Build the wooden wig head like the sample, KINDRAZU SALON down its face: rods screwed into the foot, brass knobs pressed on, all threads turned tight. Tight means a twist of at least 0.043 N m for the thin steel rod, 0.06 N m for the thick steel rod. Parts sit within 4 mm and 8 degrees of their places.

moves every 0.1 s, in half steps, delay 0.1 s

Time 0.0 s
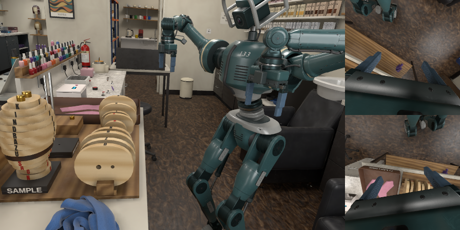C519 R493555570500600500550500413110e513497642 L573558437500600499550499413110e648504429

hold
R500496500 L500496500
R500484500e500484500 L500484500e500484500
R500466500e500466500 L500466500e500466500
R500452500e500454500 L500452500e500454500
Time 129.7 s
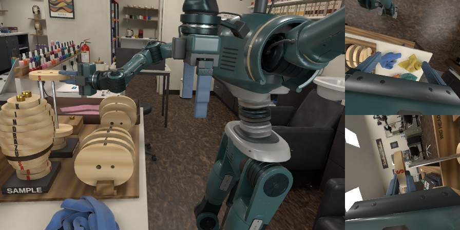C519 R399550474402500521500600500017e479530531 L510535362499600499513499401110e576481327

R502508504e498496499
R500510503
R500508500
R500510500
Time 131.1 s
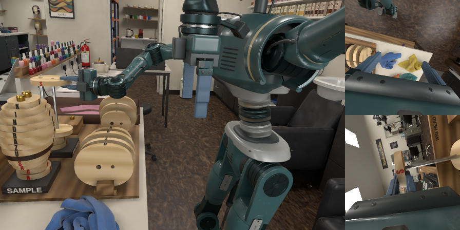C519 R399555475402500521500600500017e479532530 L510535362499600499513499401110e576481327

R500526500
R500534500
R500546500500500497500
R501558498499500492500
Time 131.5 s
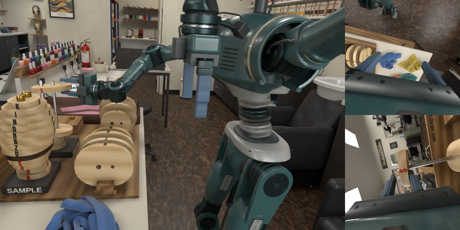C519 R399561475402500521500600500044e479535529 L510535362499600499513499401110e576481327

R503570500497500476500e502514494
R503578500491500461500e503506503
R502580501487500450500e502502504
R503582500487500447500
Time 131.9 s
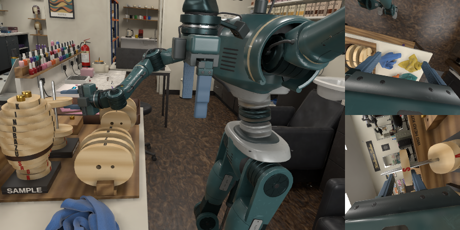C519 R399576475404521520520598496044e480538528 L510535362499600499513499401110e576481327

R504576498489500448500
R505570497491500455500
R504550498493500471500
R506536500
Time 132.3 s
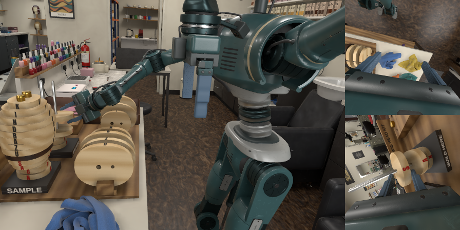C519 R400592475417553518552585489044e480539527 L510535362499600499513499401110e576481327

R513518498
R522508495
R525498495500500500500
R522498495
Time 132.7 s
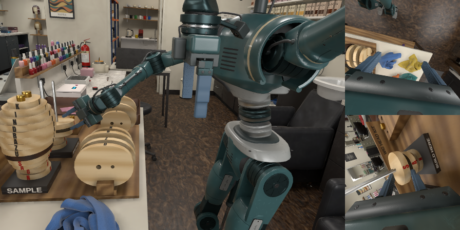C519 R403595474419555518554583488044e481541528 L510535362499600499513499401110e576481327

R513500498
hold
hold
hold
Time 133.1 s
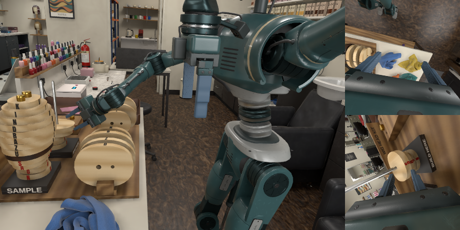C519 R405595473419556518554583488044e481541528 L510535362499600499513499401110e576481327

R507484498e496484507
R519464496
R540438490494502500500
R560424482487504502481
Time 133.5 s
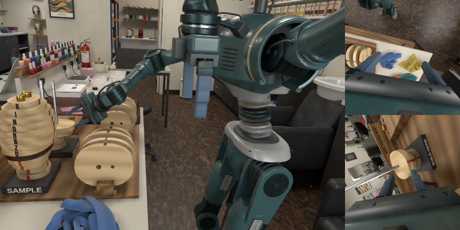C519 R411586472419556517554583486043e481538531 L510535362499600499513499401110e576481327

R573434475475508505500
R581460472461512506500
R591484467448516509500
R598496462440520512500e522544511
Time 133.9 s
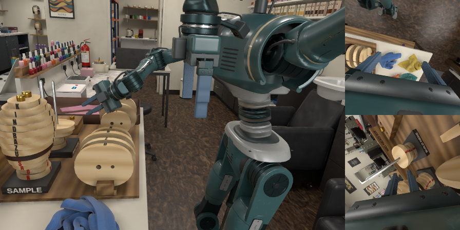C519 R427578467417556509549578462025e483540536 L510535362499600499513499401110e576481327

R602502460436520514500e526552504
R602500460434520513500e530558499
R600500462436520511500e533566492
R599500461436520511500e535568480
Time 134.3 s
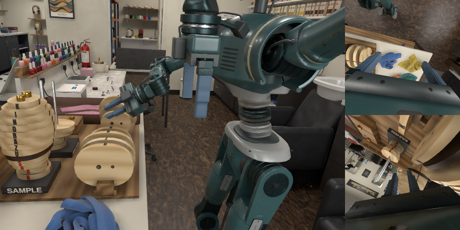C519 R448578459413550496535554423025e489552536 L510535362499600499513499401110e576481327

R598502462437520512500e539570473
R595504465440520512500e543568468
R583520470446518512500e547564472
R563538478455514509500e547554482
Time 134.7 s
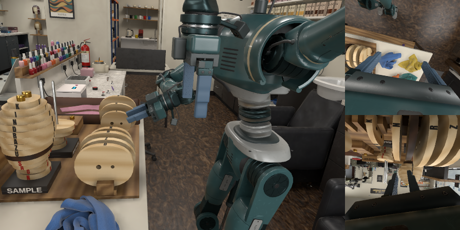C519 R468579452409540489520518404025e498566530 L510535362499600499513499401110e576481327

R539556488468510507500e541540495
R521562494479506503500e531526503
R510552498489502501500
R503534500494500500500
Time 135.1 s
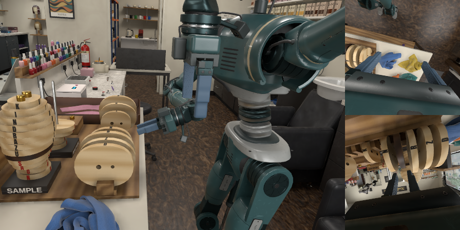C519 R474592450407535487514501401025e505572530 L510535362499600499513499401110e576481327

R500516500
R500506500500500500500
hold
hold
R497512500
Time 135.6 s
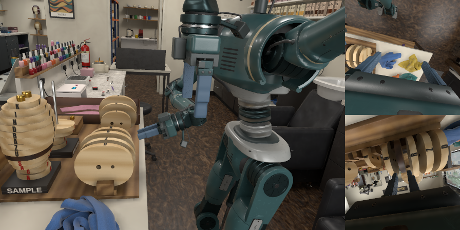C519 R474593450407534487514500401025e506573530 L510535362499600499513499401110e576481327

R496524499
R488538498
R479544498
R464538496e493496496
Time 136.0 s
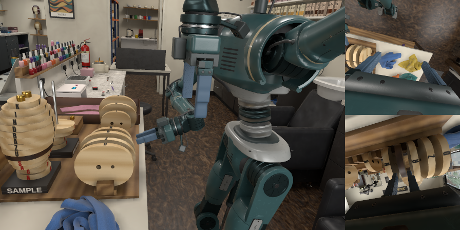C519 R471600450407534487514500401025e507574531 L510535362499600499513499401110e576481327

R454526495e487492494
R460514495e488492495
R474510496500500500500e493496496
hold
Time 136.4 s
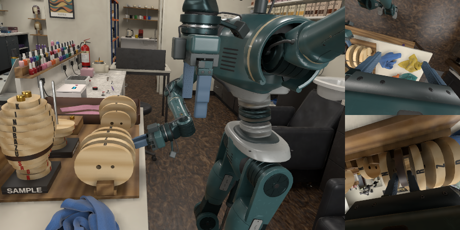C519 R463604449407534487514500401025e505572530 L510535362499600499513499401110e576481327

R497502500
hold
R499500502500500500474
hold
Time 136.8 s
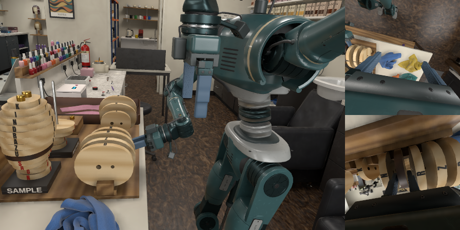C519 R463604449407534487514500401020e505572530 L510535362499600499513499401110e576481327

hold
hold
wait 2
R500486500
R500470500
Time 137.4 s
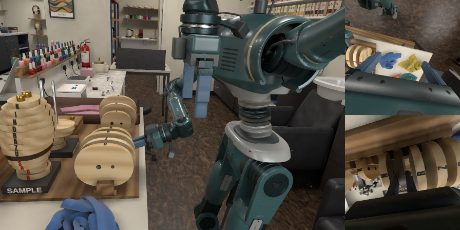C519 R463604449407534487514500401017e505572530 L510535362499600499513499401110e576481327

R501442498
R501416498e479482500
R500394497e471474497
R497386500e468472491
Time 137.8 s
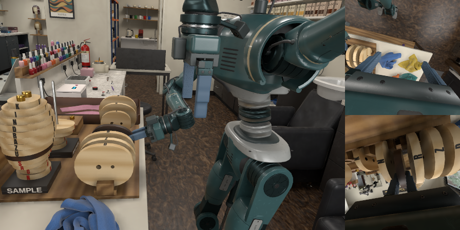C519 R463591449407535487514500401017e501568530 L510535362499600499513499401110e576481327

R493390502506500502500e465470486
R484400507517500504500e460466482
R466416513532500506500e457458482
R452438520545500506500e458452488
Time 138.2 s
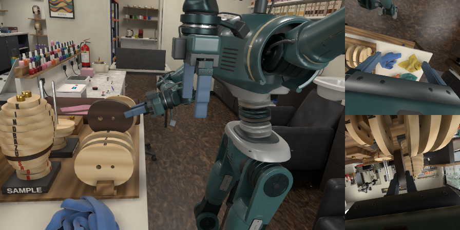C519 R460567450407535491514513402017e493561527 L510535362499600499513499401110e576481327

R441454523556500508500e458444494
R434462525562500510500e461440496
R430464527565500510500e464438499
R431466528566500509500e467440501
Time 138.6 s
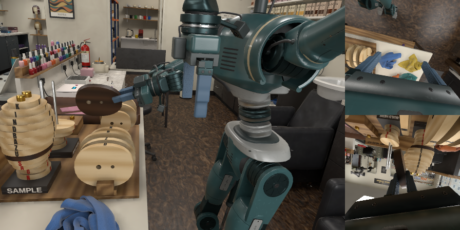C519 R448559454405530503512549413017e485549526 L510535362499600499513499401110e576480327

R433464527566500509500e470440501
R433462527566500509500e475440502
R431462526565500510500e479440503
R430464527565500510500
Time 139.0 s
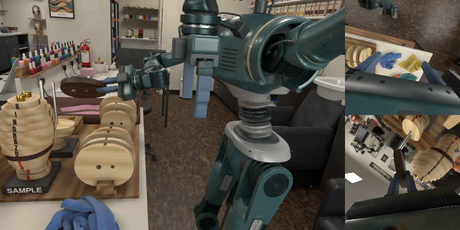C519 R431551461403517516507587451017e479536527 L510535362499600499513499401110e576481327

R429472529557500507500
R424482530547500506500
R422496533537500505500
R419504536529500506500e498478512
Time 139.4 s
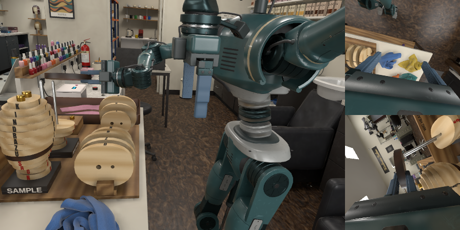C519 R418547466402506520502598482017e478529529 L510535362499600499513499401110e576481327

R425510536523500504500
R433510533516500503500
R453510521512500502500
R473506514507500501500
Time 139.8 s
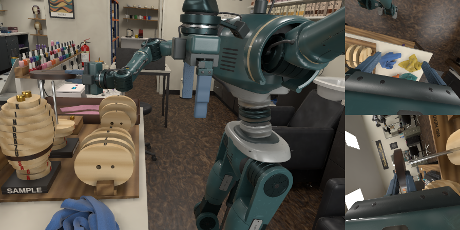C519 R402549473402501521500600498017e478527530 L510535362499600499513499401110e576481327

R489504504
hold
R500500500
hold
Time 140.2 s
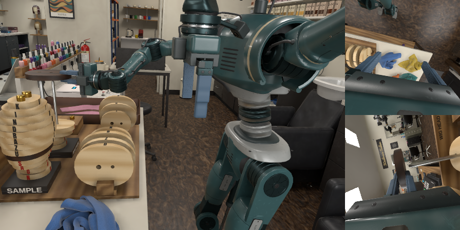C519 R400550474402500521500600500017e478527530 L510535362499600499513499401110e576481327

hold
R502500501
R502502504500498503500
R503506505
R502510504500498500500
R502510501
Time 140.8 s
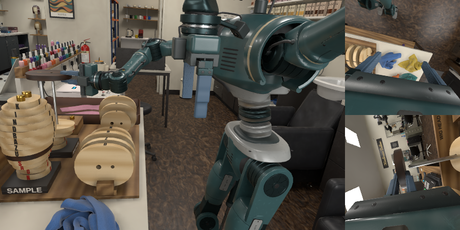C519 R400551475402500520500600500017e478527531 L510535362499600499513499401110e576481327

R501510498
R501510498
R500510500
R500510500
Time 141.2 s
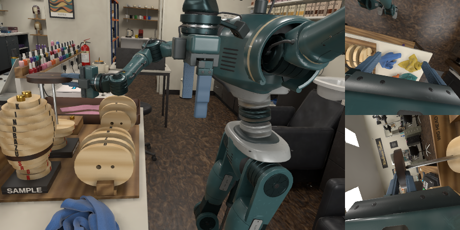C519 R400553475402500520500600500017e478529531 L510535362499600499513499401110e576481327

R500510500
R500508500
hold
hold
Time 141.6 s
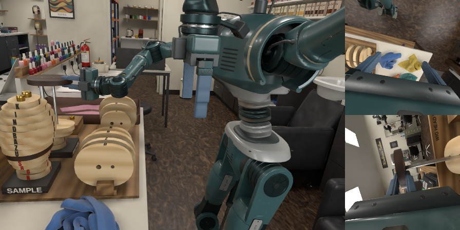C519 R400555475402500520500600500017e478529531 L510535362499600499513499401110e576481327

hold
R500506500
R500514500500500500523
R500524500
R500530500e501508493
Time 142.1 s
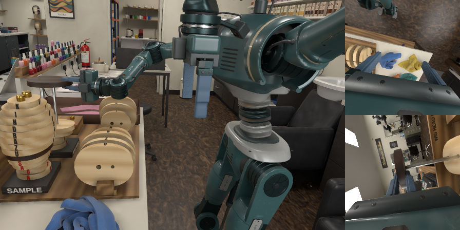C519 R400557475402500520500600500024e479531530 L510535362499600499513499401110e576481327

R500542500
R500552500500500497500
R503566500497500482500
R503572500493500468500
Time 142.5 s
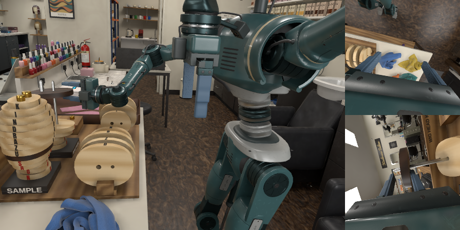C519 R400567475402502520502600500040e479535528 L510535362499600499513499401110e576481327

R506574500489500457500e502504504
R506576500489500451500e500498506
R506568500491500455500
R506560500493500462500
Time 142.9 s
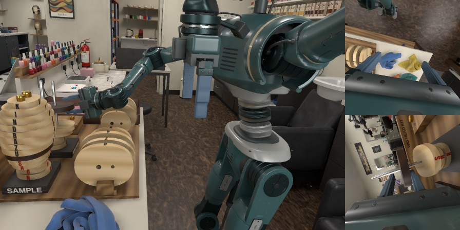C519 R401582475408534519533594493040e480536529 L510535362499600499513499401110e576481327

R504542498495498478500
R505526497498498490500
R514512496500500497500
R524504494
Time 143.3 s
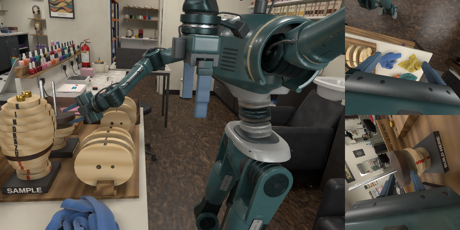C519 R402590475413547517546588491040e480537529 L510535362499600499513499401110e576481327

R525500495
R521500497
R511500499
hold
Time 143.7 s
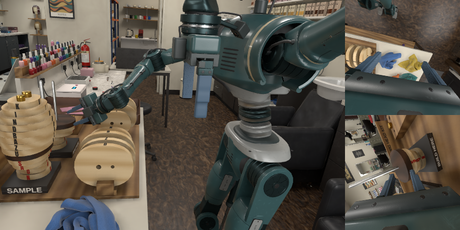C519 R407590474413547518546588491040e480538530 L510535362499600499513499401110e576481327

hold
R513488498
R530476499497500500485
R552466510486504501500e508484541
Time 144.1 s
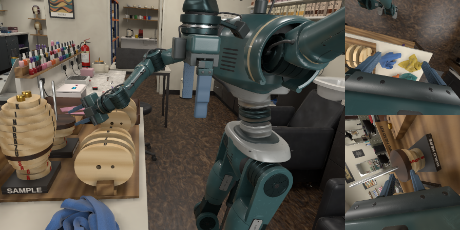C519 R409589473413547517546588491040e481537531 L510535362499600499513499401110e576481327

R570464528476508503500
R575474553462510505500
R576486575449512507500
R576496590441516508500
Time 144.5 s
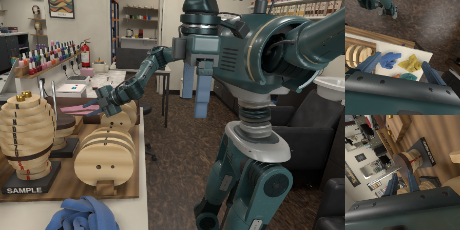C519 R423583481413548512543585470025e488536549 L510535362499600499513500401110e576481327

R577498594437518507500e594494619
R576498596435516508500e606480613
R577498594437516509500e616470604
R577498594437516509500e624458592
